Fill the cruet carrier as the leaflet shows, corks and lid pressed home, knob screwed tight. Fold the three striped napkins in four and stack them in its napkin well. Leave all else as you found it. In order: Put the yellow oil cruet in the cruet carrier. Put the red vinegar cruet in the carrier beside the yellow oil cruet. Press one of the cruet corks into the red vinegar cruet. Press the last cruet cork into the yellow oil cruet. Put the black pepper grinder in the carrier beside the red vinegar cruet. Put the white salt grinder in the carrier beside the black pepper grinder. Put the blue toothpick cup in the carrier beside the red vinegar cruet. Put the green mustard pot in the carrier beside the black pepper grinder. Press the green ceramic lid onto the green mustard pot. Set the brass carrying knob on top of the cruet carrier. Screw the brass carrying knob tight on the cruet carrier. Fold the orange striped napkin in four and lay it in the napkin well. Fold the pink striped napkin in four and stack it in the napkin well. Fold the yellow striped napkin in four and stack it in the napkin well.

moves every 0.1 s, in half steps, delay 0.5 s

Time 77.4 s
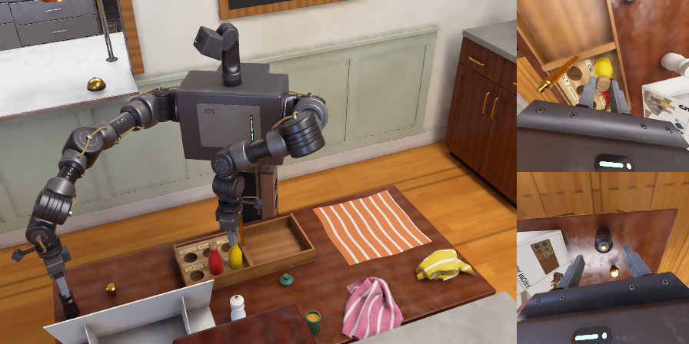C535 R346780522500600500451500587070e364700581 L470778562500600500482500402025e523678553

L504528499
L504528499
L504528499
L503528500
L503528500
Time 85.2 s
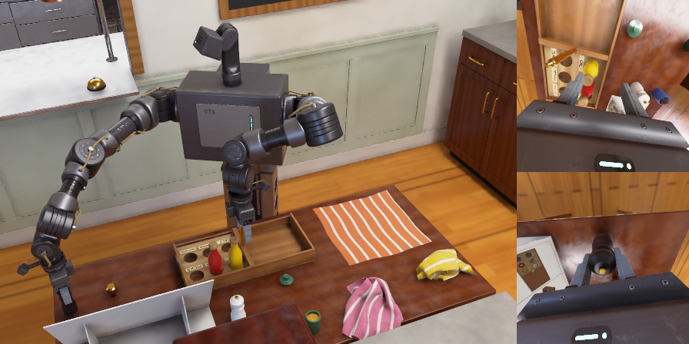C535 R346791522500600500451500587039e363706581 L480766556500600500541500409066e537672555

R542486530500502500500e458466531 L522498489500458500500
R548494535500504500500e461470531 L522498489500458500500e523500502
R552498540 L524500488500458500500e524498503
R554496538500504500500 L524500488500458500500
R552498540e476486521 L524500488500458500500
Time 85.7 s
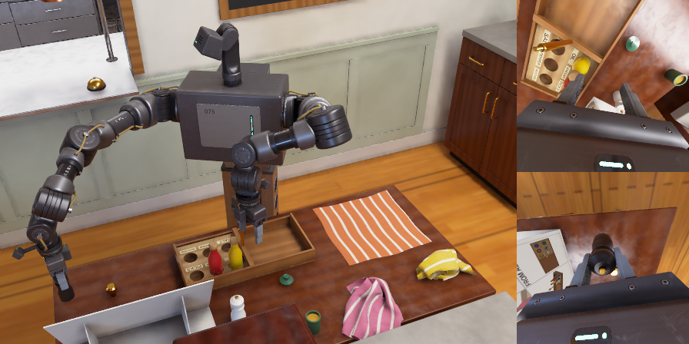C535 R348778523500600500451500587039e359696584 L486767553501600500570500429066e542674555

R552498537502504499500e486482514 L522500489500458500500
R552498540e489478515 L521500488500458500500
R552498540502504499500e489488512 L517500486500456500500
R552498540500504500500 L510500484499456498500
R552498537 L501502483499458498500
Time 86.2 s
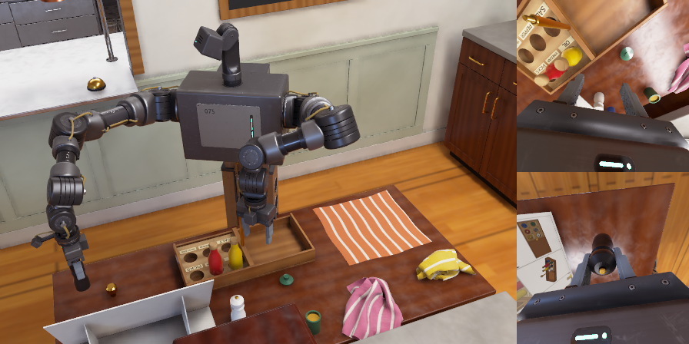C535 R360777532499600500454500589039e350691591 L491766550500600501590500457066e548674555

R551500538500504500500e498490504 L499502483500458500500
R552500540e505478503 L497502481500458500500
R554498538502504499500e508478501 L500502482500458500500
R555498540 L500504482500458500500
R554498538502504499500 L499502480500458500500
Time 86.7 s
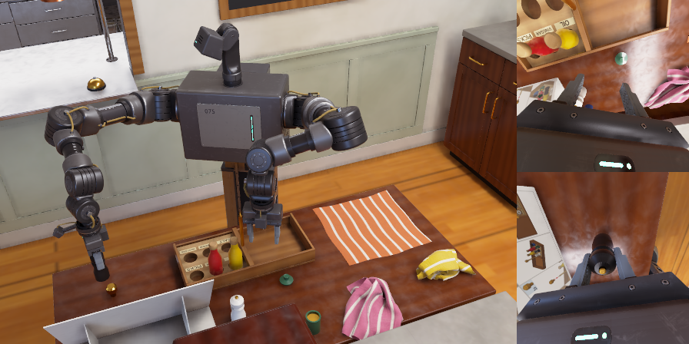C535 R373776541499600500457500590039e348688594 L495766547500600501600500492066e551676555

R552500540 L496502480500458500500e492496499
R551500538500504500500 L497502481500458500500e487484503
R552498540 L497502481497458500500e490486503
R552498540500504500500 L499502483497458500500
R552498537500504500500 L499502480500458500500
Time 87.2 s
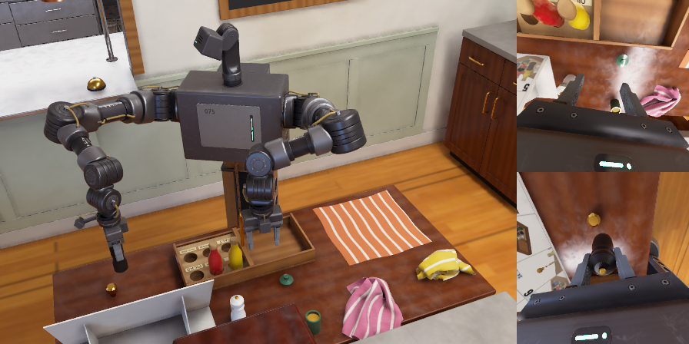C535 R385776550500600500459500591039e349685594 L494767542500600501596500527066e551678554

R554498536 L499502480500458500500
R554500536502502499500 L499504480500458500500
R556500531502502499500 L497502481500458500500
R557498527 L497502481500458500500
R561498522500502500500 L497502481500458500500
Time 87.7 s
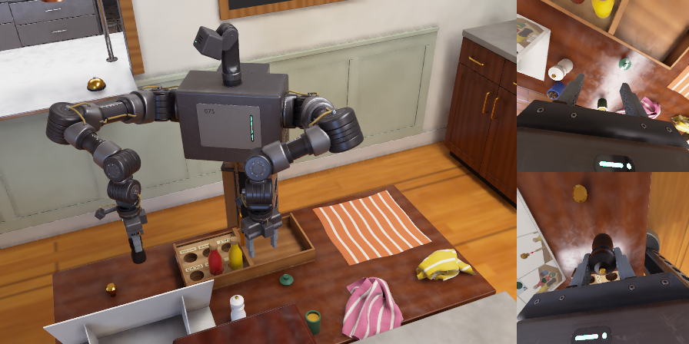C535 R398776559500600500462500592039e352685591 L493768538500600500581500558066e548677554

R562498521 L499504480500458500500
R562500521500502500500 L496504480500458500500
R562500521e552494477 L493504480500458500500e484494500
R562500521e554492477 L484506475500456500500e472488501
R561498522500502500500 L475506471498456501500e463494497
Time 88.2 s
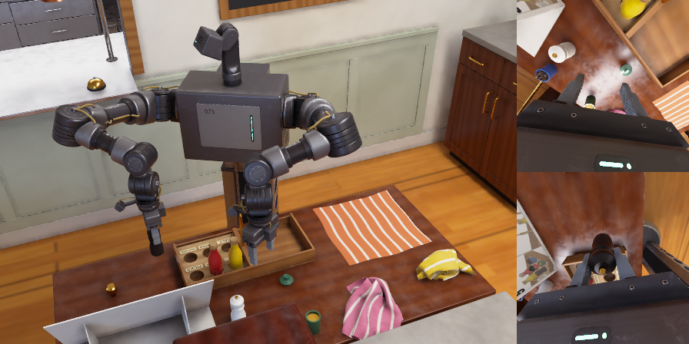C535 R411776566500600500464500593039e360684586 L493768533500600501556500583066e547680553

R561498522 L466510466497458500500
R561500519 L463514463500458500500
R562500518 L459516458500458500500
R561500519502502499500 L458514460500458500500
R558502519 L458514460499458498500
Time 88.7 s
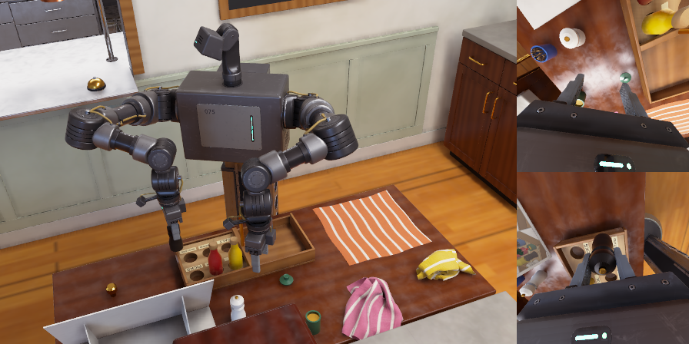C535 R426776571500600500465500594039e373683580 L491770527500600501523499597066e542679552

R552508518499502498500 L459514464500460500500
R539522514 L464522467498464501500
R523532509 L472532474498470501500
R511534504 L483534483499480498500
R503526500 L491530492
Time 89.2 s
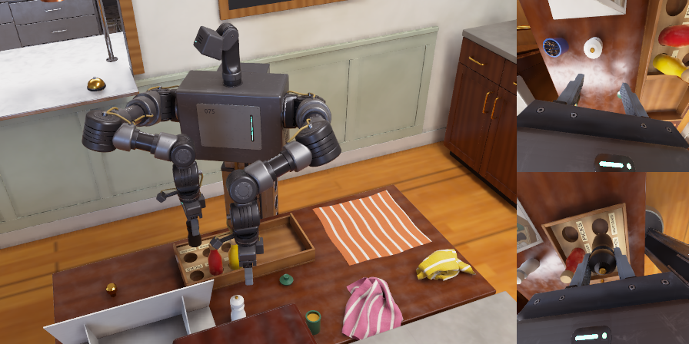C535 R441776575500600501466499594039e386684576 L481773518500600501488499599066e529685550

L497516497
R498504501 L500508500498500501500
hold
hold
hold
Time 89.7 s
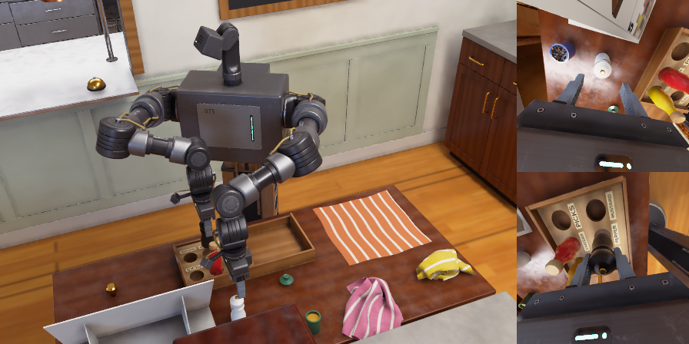C535 R448782577500600500467500594039e392689573 L475779512500600500464500593066e519693550

R500500500
R500504500
R500508500
R500510500
R500510500
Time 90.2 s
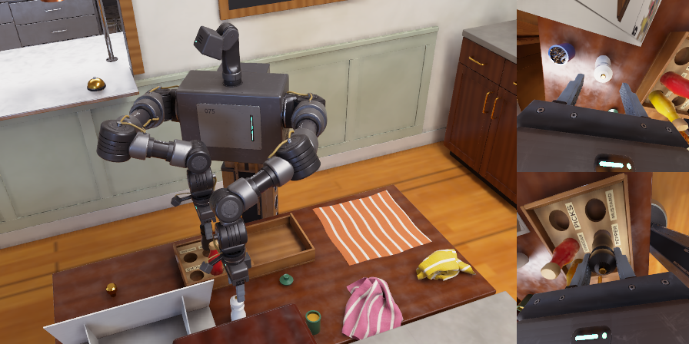C535 R448784578500600500467500594039e392690573 L474781512500600500463500593066e520693550

R500512500
R500512500
R500512500
R500510500
R501510502
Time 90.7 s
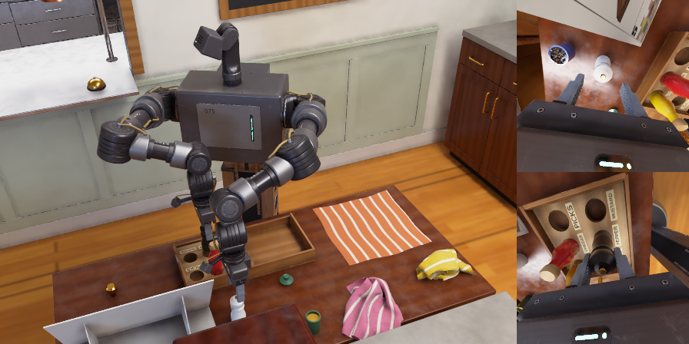C535 R448785577500600500467500594039e392691573 L474781512500600500463500593066e520693550

R500510503e508500501
R498512501e508500501
R498512501e502506499
R500510500
R500510500
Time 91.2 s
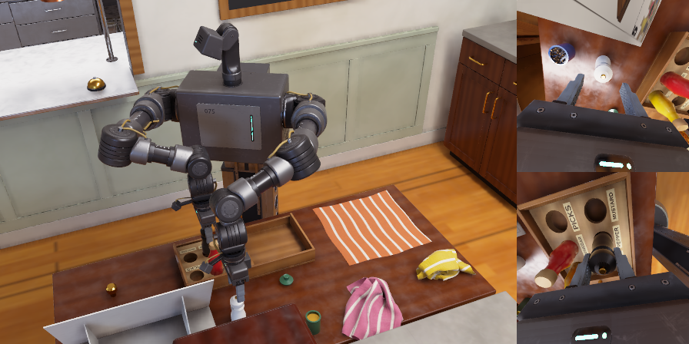C535 R448788577500600500467500594039e393694572 L474781512500600500463500593066e520693550

R500512500
R500512500
R500512500
R500510500
R501512502
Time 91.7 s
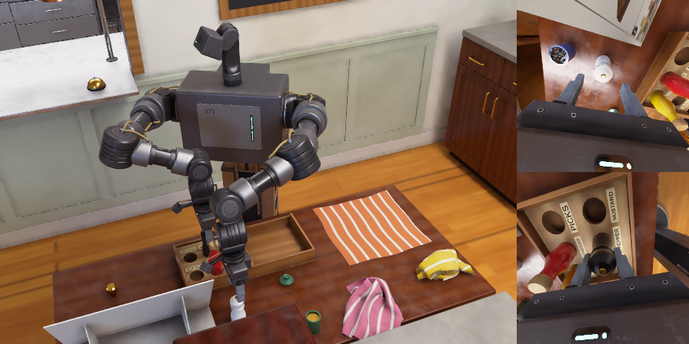C535 R448791578500600500467500594039e393695572 L474781512500600500463500593066e520693550

R501512502
R500512500
R500510500
R500508500
R500506500
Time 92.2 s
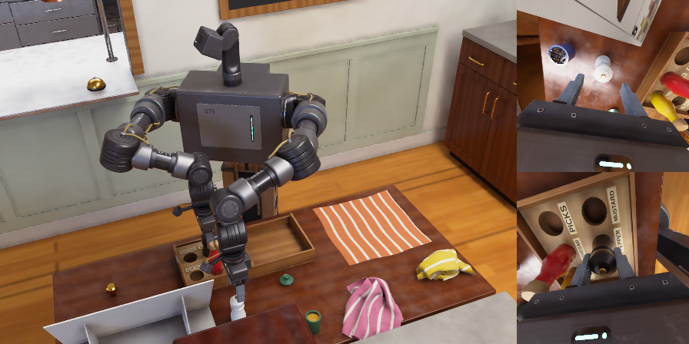C535 R448794577500600500467500594039e393698572 L474781512500600500463500593066e520693550

R500500500
hold
hold
hold
hold
